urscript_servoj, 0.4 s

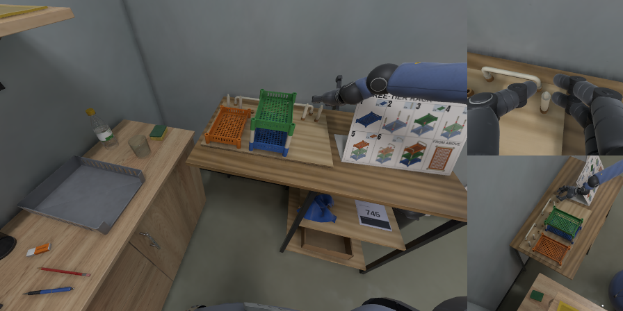R joints 110 63 -123 106 -32 -34 -144, 947 -489 142, 80 -11 -58, -13 -99 0, 23, tips 0 -24 175, 15 21 177, -15 22 177. Torso joints 652. Base. Camera 137 -12 629, 69 -3 -72, -5 -100 -1
servoj([1.9178, 1.1023, -2.1488, 1.8473, -0.5615, -0.5987, -2.5086])
rq_move(216)
set_thumb([0.000, -0.024, 0.175])
set_index([0.015, 0.021, 0.177])
set_middle([-0.015, 0.022, 0.177])
set_torso([0.652])
set_base([0.000, 0.000, 0.0000])

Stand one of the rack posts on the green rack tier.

servoj([1.9094, 1.1027, -2.1504, 1.8442, -0.5468, -0.5980, -2.5170])
rq_move(204)
set_thumb([0.000, -0.028, 0.176])
set_index([0.015, 0.025, 0.178])
set_middle([-0.015, 0.025, 0.178])
set_base([0.000, 0.000, -0.0003])
